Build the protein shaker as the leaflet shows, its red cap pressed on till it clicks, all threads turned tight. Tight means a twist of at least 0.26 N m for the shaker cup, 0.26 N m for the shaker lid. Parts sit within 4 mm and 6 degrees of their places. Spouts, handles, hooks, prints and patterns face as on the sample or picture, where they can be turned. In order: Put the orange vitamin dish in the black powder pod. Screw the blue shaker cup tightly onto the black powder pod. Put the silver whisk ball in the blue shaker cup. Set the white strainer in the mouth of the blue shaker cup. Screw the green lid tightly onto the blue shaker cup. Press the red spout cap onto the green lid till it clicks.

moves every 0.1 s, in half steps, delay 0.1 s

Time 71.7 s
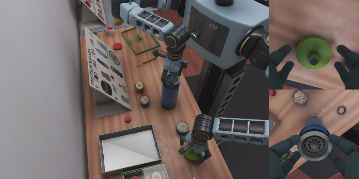C553 R525667383499600500552500586051t519467631i519534631m481535631r481465631e482611441 L543712320500600500448500585083t519550631i519450631m481450631r481550631e612624299

hold
hold
hold
R503502497
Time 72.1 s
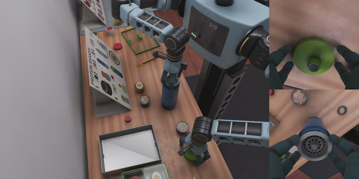C553 R525668384499600500552501586051t519467631i519534631m481535631r481465631e481612441 L543714319500600500448500585083t519550631i519450631m481450631r481550631e612624299

hold
hold
hold
hold
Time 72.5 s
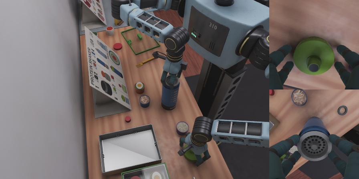C553 R525668383499600500552501586051t519467631i519534631m481535631r481465631e481612441 L543714319500600500448500585083t519550631i519450631m481450631r481550631e612624299

hold
hold
hold
hold
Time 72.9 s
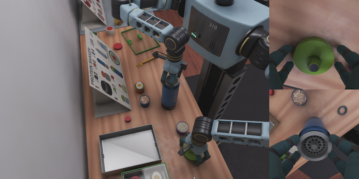C553 R525668383499600500552501586051t519467631i519534631m481535631r481465631e481612441 L543714319500600500448500585083t519550631i519450631m481450631r481550631e612624299

hold
Rt500502500i500496500m500496500r500504500 Lt500490500i500509500m500510500r500490500
Rt500501500i500499500m500499500r500501500 Lt500487500i500512500m500513500r500487500
Rt500498500i500502500m500502500r500498500 Lt500488500i500512500m500512500r500488500
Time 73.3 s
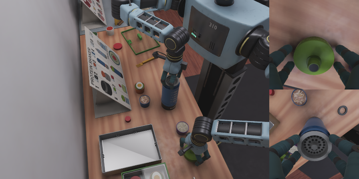C553 R525668383499600500552501586052t519467631i519535631m481536631r481465631e481612441 L543714319500600500448500585069t519541631i519456631m481457631r481543631e612624299

Rt500496500i500504500m500504500r500496500 Lt500490500i500512500r500488500
Rt500491500i500508500m500508500r500492500 Lt500496500i500505500m500507500r500494500
Rt500491500i500508500m500508500r500492500 Lt500484498i500525496m500527496r500476496
Rm500505500 Lt500472493i500543487m500544487r500459487
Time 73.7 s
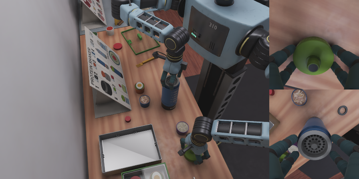C553 R525668383499600500552501586064t519460631i519540631m481541631r481460631e481612441 L543714319500600500448500585064t519539631i519459631m481458631r481540631e612624299

Rr500498500 Lt499467490i500549482m500550482r500452482
Ri500501500 Li500548483
Lt499469491r500454483
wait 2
R504484500 L504486500
R505466498 L504466500
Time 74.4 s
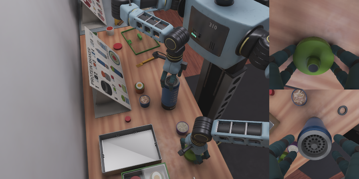C553 R525668383499600500552501586071t519456631i519544631m481544631r481456631e481612441 L543714319500600500448500585061t519537630i519460631m481460631r481538631e612624299

R502440496499504502500 L504438502
R492424492500510500500 L504416506500496500500
R465434481500522500500 L499398523500490500500
R436458467500536500500 L493386543500484500500
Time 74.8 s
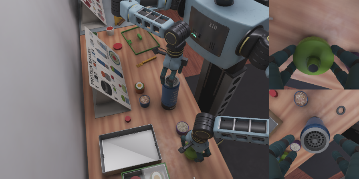C553 R524659383499600499554501584072t519456631i519544631m481544631r481456631e482607442 L542704320499600500447500585061t519537630i519460631m481460631r481538631e616622300

R414496458500544500500 L486384566501480498500
R401526452500550500500 L481388583501478498500
R399550452500550500500 L477394597501476498500e403442499
R401562452499552502500 L476402605501476498500
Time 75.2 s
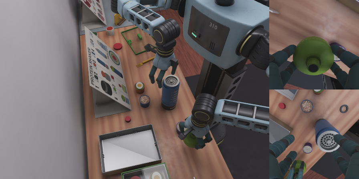C553 R511658376500600500572500570072t519456631i519544631m481544631r481456631e481609444 L539686330499600500439500579061t519537630i519460631m481460631r481538631e612617299

R404570454499552502500 L476408611501476498500
R406574455499552502500 L476412616502476501500
R406576455499552502500 L474414619502476501500
R406578455499552502500 L474416621502476501500e364426545
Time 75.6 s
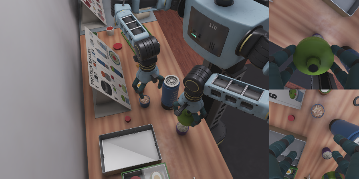C553 R497667370500600500586499550072t519456631i519544631m481544631r481456631e481613443 L535673345500600499430500572061t519537630i519460631m481460631r481538631e602610300

R407580457498552504500 L473418623503476499500
R411582459498552504500 L472422625503476499500
R420584463498548504500 L472430625503476499500
R431582467498546504500 L473444623503476499500
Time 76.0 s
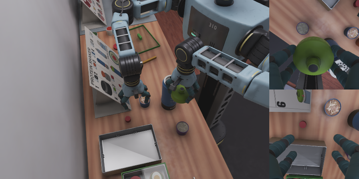C553 R480680362501600501598499521072t519456631i519544631m481544631r481456631e483620437 L529659366500600499421501561061t519537630i519460631m481460631r481538631e582597308

R453576478499538502500 L478478606502480501500
R473564487499530502500 L485514583504482502500
R490544494499520502500 L494540552504486502500e433498548
L500548526502488501500
